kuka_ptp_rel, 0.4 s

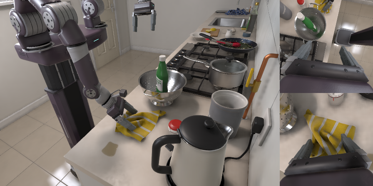R joints 3 37 81 54 143 35 8, 489 -137 29, 59 31 -74, 46 -89 -1, 94. L joints 21 17 -7 133 37 43 41, 371 207 332, 13 -39 -91, -99 -4 -13, 94. Torso joints 921. Camera 824 -604 553, -44 71 -56, 87 49 -6

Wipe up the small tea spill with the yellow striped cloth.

R: PTP_REL {A1 -0.10, A2 1.72, A3 -0.38, A4 -1.23, A5 0.17, A6 0.05, A7 -0.09}
L: PTP_REL {A1 -0.07, A2 0.13, A3 -0.01, A4 -0.14, A5 -0.04, A6 0.01, A7 0.12}
